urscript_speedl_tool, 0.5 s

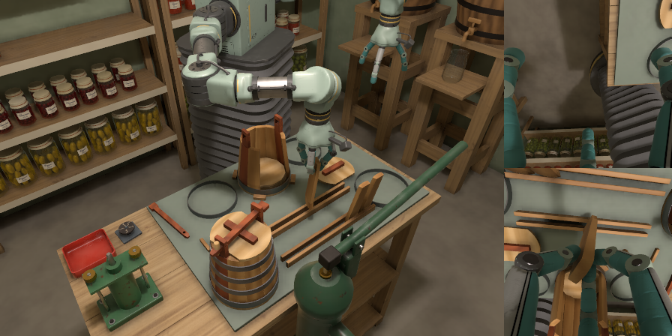R 136 651 759, 0 100 -2, -98 -1 -21, 9, tips 0 -17 146, 8 6 144, -8 6 144. L 405 580 1172, 0 100 0, -47 0 -88, 142, tips 0 82 147, 71 -41 147, -71 -41 147. Base. Camera 856, -3 65 76, 100 4 0

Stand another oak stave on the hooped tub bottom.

speedl(in_tool([-0.065, 0.053, 0.002, -0.01, 0.01, -1.26]), a=5) # right
rq_move(255) # right
set_thumb([0.000, 0.000, 0.000]) # right
set_index([0.000, 0.000, 0.000]) # right
set_middle([0.000, 0.000, 0.000]) # right
speedl(in_tool([0.000, 0.000, 0.000, 0.00, 0.00, 0.00]), a=5) # left
rq_move(0) # left
set_thumb([0.000, 0.000, 0.000]) # left
set_index([0.000, 0.000, 0.000]) # left
set_middle([0.000, 0.000, 0.000]) # left
set_base([0.000, 0.000, 0.000])
